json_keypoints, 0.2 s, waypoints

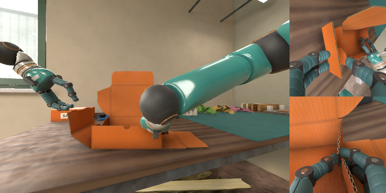R 562 -36 35, 87 -4 -49, -7 -100 -3, 0, tips 0 -5 145, 12 10 145, -12 10 146. L 543 280 144, 21 -70 -68, -22 -71 67, 27, tips 0 22 146, 12 -21 147, -12 -23 147. Base. Head 0 0. Camera 180 0 164, 100 0 0, 0 -100 0
{"right": {"points": [457.8, -30.9, 94.1, 562.9, -26.3, 35.5, 561.5, -46.3, 34.9], "thumb": [0.0, -5.1, 145.4], "index": [11.5, 9.9, 145.5], "middle": [-11.5, 9.5, 146.3]}, "left": {"points": [517.6, 364.1, 225.8, 538.0, 263.1, 160.1, 548.4, 296.7, 128.6], "thumb": [0.0, 22.3, 145.7], "index": [11.5, -21.4, 146.7], "middle": [-11.5, -22.7, 146.8]}, "base": [0.0, 0.0, 0.000], "head": [0.002, -0.001]}

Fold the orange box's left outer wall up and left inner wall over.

{"right": {"points": [463.7, -31.3, 76.9, 570.1, -29.6, 20.5, 568.5, -49.5, 20.6], "thumb": [0.0, 8.2, 138.9], "index": [11.5, -0.8, 142.1], "middle": [-11.5, 0.3, 142.5]}, "left": {"points": [520.5, 363.5, 223.9, 540.5, 262.1, 158.2, 551.0, 296.5, 126.2], "thumb": [0.0, 23.2, 145.9], "index": [11.5, -21.5, 146.6], "middle": [-11.5, -21.7, 146.7]}, "base": [0.1, 0.0, 0.000]}
